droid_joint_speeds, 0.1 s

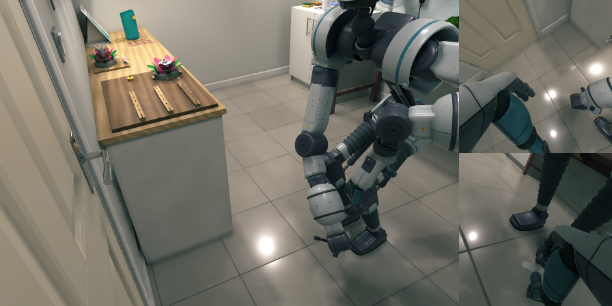R joints 58 -7 -96 45 -123 84 37, 229 113 93, -8 -5 -100, -86 -50 9, 9, tips 24 37 133, 26 78 135, 9 55 82. L joints 66 96 -40 144 80 -76 52, 398 351 742, -54 -1 -84, -84 0 54, 119, tips 22 14 152, 30 -130 154, 6 -130 154. Torso joints 238. Base. Camera 1065 841 1398, -31 -77 -56, -90 42 -7

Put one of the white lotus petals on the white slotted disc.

[0.00, -0.17, 0.04, -0.38, 0.12, 0.12, -0.20, 0.96, 0.000, 0.000, 0.000, 0.000, 0.000, 0.000, 0.000, 0.000, 0.000, 0.00, 0.00, 0.00, 0.00, 0.00, 0.00, 0.00, 0.00, 0.000, 0.000, 0.000, 0.000, 0.000, 0.000, 0.000, 0.000, 0.000, 0.000, 0.000, 0.000, 0.00]
